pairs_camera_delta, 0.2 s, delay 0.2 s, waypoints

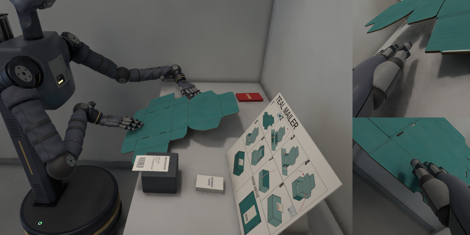R -254 80 1231, 36 79 50, 93 -36 -10, 29, tips 55 104 75, 27 143 97, 5 153 102, -17 145 97, -40 122 87. L 68 -81 1441, 21 97 14, -43 -4 90, 30, tips 56 -104 74, 27 -144 96, 5 -153 102, -17 -145 98, -40 -122 87. Base. Camera 1380, -1 -86 -51

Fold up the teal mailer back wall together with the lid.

R: position x=+0 y=+1 z=+1 rotation rx=+0.0 ry=-0.1 rz=+0.3 grip=-1 thumb thumb_x=+0 thumb_y=+0 thumb_z=+0 index index_x=-1 index_y=+0 index_z=+0 middle middle_x=+0 middle_y=-3 middle_z=+3 ring ring_x=+0 ring_y=-1 ring_z=+1 little little_x=-1 little_y=+2 little_z=-2 | L: position x=+0 y=+10 z=-17 grip=-1 thumb thumb_x=+1 thumb_y=+0 thumb_z=+0 index index_x=+0 index_y=+0 index_z=+0 middle middle_x=+0 middle_y=+1 middle_z=+1 ring ring_x=-1 ring_y=+1 ring_z=+1 little little_x=-1 little_y=-3 little_z=-4 | base forward=+0 left=+0 turn_left=+0.0
